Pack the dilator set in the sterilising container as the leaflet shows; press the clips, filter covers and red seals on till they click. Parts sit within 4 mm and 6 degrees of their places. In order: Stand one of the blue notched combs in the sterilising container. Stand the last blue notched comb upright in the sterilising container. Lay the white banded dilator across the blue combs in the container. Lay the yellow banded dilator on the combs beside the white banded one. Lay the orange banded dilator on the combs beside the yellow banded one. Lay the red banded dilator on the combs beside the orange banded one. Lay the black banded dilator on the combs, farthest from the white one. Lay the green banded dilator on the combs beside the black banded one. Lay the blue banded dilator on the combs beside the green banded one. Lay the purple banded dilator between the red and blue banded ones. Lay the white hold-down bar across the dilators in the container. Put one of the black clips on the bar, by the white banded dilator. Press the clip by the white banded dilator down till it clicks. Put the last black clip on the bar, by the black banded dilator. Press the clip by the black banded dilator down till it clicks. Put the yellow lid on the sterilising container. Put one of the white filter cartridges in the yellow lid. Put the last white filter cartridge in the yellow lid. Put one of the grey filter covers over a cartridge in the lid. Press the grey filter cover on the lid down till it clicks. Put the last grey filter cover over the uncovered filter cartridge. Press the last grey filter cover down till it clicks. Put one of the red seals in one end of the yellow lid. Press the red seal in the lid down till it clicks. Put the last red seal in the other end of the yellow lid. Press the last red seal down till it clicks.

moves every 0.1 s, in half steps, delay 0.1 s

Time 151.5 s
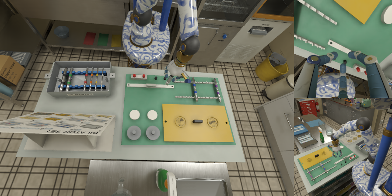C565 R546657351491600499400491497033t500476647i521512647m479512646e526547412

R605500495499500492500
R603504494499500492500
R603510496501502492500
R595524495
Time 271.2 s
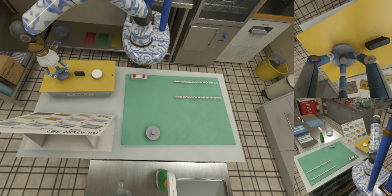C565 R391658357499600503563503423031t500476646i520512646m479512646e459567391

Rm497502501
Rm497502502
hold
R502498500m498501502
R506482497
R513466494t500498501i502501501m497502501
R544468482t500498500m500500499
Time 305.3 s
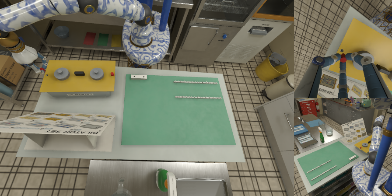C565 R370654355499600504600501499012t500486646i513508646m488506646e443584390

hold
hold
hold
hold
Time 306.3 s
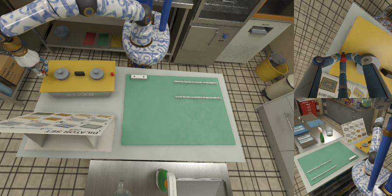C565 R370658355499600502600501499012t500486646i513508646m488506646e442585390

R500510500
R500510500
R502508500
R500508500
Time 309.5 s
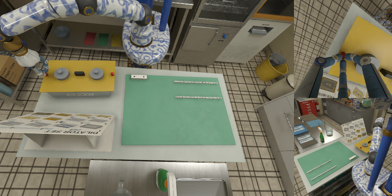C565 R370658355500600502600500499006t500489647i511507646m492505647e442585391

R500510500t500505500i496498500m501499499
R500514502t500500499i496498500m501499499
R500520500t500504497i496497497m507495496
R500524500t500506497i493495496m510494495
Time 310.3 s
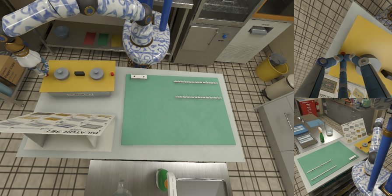C565 R371659355499600501600501499002t500492647i509506646m493505647e442585390

hold
hold
R500518500
R502498502
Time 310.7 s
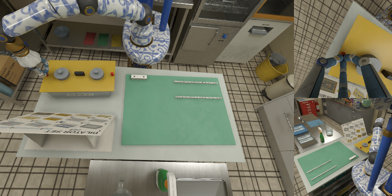C565 R370659355499600501600502499002t500492646i509506646m493505648e442585390

R514470510
R528442519
R546432530t500498499i501500499m501499497
R560442538t500486500i511506501m489506499
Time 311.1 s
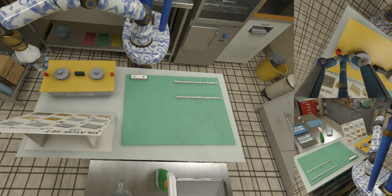C565 R375651358499600502600501499000t500493646i507504645m494504647e446579392

R568448541t500478501i518510502m481510500
R571450542t500481501i517510502m482510501
R564456539
R557462534
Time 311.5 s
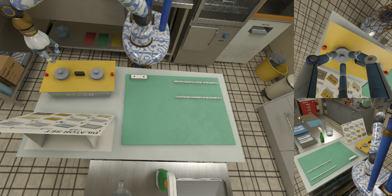C565 R389640367499600501600501499038t500472647i523513647m478513647e460561399

R541472527
R529480517m499501500e528482511
R514490510
hold
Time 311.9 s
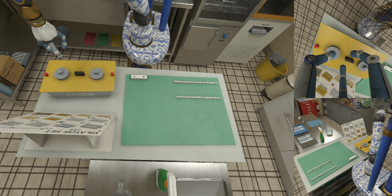C565 R398634372499600501600501499043t500470647i526515647m475515647e469553405

R500500500
hold
hold
hold
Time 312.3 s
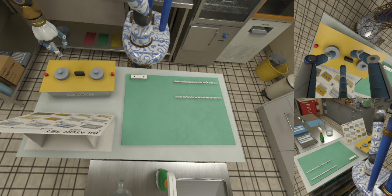C565 R398634372500600502600500499044t500470647i526515647m474515647e470552405

hold
hold
hold
hold
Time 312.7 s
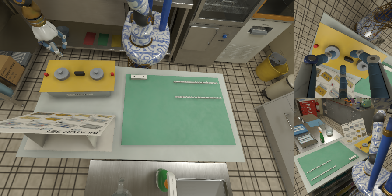C565 R398634372500600502600500499044t500470647i526515647m474515647e470552405

hold
hold
hold
hold
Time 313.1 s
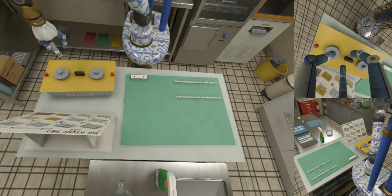C565 R398634372500600502600500499044t500470647i526515647m474515647e470552405

done
